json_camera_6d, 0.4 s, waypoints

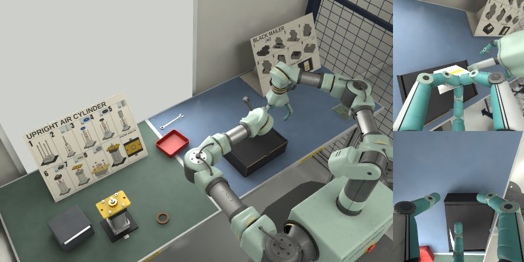R 338 -71 1655, 3 64 77, 11 76 -64, 80, tips 0 -48 147, 41 24 147, -41 24 147. L 242 -44 1554, 10 -5 99, 52 -85 -9, 1, tips 0 11 131, 4 -2 131, -9 -5 131. Base. Camera 1318, 2 -67 -75
{"right": {"position": [0.338, -0.071, 1.655], "rotation": [0.993, -0.105, 0.053, 0.115, 0.760, -0.640], "gripper": 0.080, "thumb": [0.000, -0.048, 0.147], "index": [0.041, 0.024, 0.147], "middle": [-0.041, 0.024, 0.147]}, "left": {"position": [0.242, -0.044, 1.554], "rotation": [-0.850, -0.524, 0.059, 0.518, -0.850, -0.094], "gripper": 0.001, "thumb": [0.000, 0.011, 0.131], "index": [0.004, -0.002, 0.131], "middle": [-0.009, -0.005, 0.131]}, "base": [0.000, 0.000, 0.000]}

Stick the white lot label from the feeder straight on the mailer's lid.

{"right": {"position": [0.338, -0.071, 1.655], "rotation": [0.993, -0.105, 0.053, 0.115, 0.760, -0.640], "gripper": 0.079, "thumb": [0.000, -0.047, 0.146], "index": [0.042, 0.024, 0.146], "middle": [-0.042, 0.024, 0.147]}, "left": {"position": [0.245, -0.021, 1.570], "rotation": [-0.819, -0.571, 0.054, 0.571, -0.821, -0.017], "gripper": 0.000, "thumb": [0.000, 0.009, 0.130], "index": [0.003, -0.002, 0.130], "middle": [-0.008, -0.004, 0.129]}, "base": [0.000, 0.000, 0.000]}
